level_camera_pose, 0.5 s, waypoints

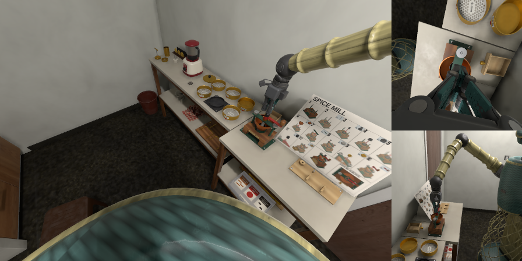R 370 522 583, 0 100 1, 81 0 58, 0. Camera 730, 0 77 64, 100 0 0
R593631396500600501581500558000

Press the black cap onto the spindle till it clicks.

R593635396500600500581500559000
